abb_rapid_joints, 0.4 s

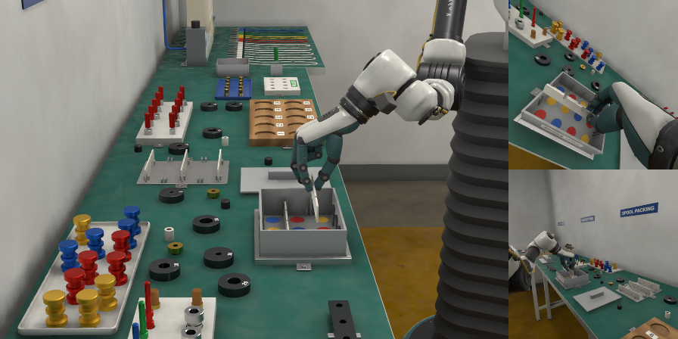R joints 31 -1 74 -39 -83 64, 573 -324 95, 8 -7 -99, 41 -91 10, 0, tips 14 39 124, 23 53 125, 6 53 125, -10 43 56, -22 42 51. Torso joints 379. Base. Camera 1681 34 551, -86 -37 -35, -39 92 0
MoveAbsJ [30.9,-1.4,74.1,-39.0,-82.7,64.5], vmax, fine, tool0;
g_MoveTo 0.0;
Set_thumb [14.4,39.2,123.6];
Set_index [23.5,53.3,125.0];
Set_middle [5.7,52.6,125.3];
Set_ring [-9.8,42.9,55.7];
Set_little [-21.8,41.6,51.0];
Set_torso [379.3];
Set_base [0.0,0.0,0.0];

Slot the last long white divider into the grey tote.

MoveAbsJ [28.6,-0.9,75.4,-38.2,-79.5,66.0], vmax, fine, tool0;
Set_thumb [15.4,49.6,120.0];
Set_index [22.5,48.9,123.6];
Set_middle [5.5,47.9,123.0];
Set_ring [-10.0,42.8,55.8];
Set_little [-21.4,41.6,51.1];
Set_base [0.2,0.1,0.0];
